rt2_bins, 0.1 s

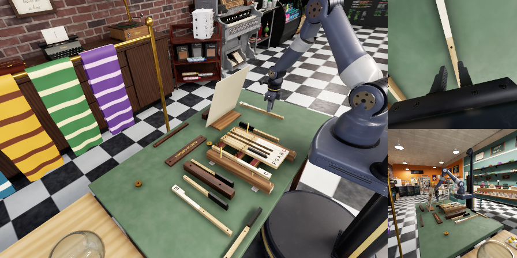R 464 -157 46, 0 0 -100, 5 -100 0, 25. Base. Camera 85 858 712, 56 -56 -61, -74 -67 -6

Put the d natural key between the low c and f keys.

0 129 126 127 128 127 125 198 128 128 128
